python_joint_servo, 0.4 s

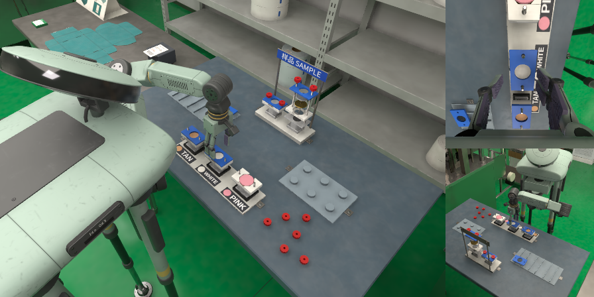R joints -58 110 56 134 52 97 17, 483 -86 110, 0 0 -100, -98 20 0, 64. Torso joints 576. Base. Camera -110 -538 899, 55 40 -73, 59 -81 0
arm.servo_j([-1.013, 1.928, 0.983, 2.346, 0.904, 1.697, 0.288])
arm.gripper.move(0.064)
torso.move(0.576)
base.move(0.000, 0.000, 0.000)

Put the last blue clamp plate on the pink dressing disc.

arm.servo_j([-1.040, 1.889, 1.018, 2.137, 0.988, 1.825, 0.497])
arm.gripper.move(0.066)
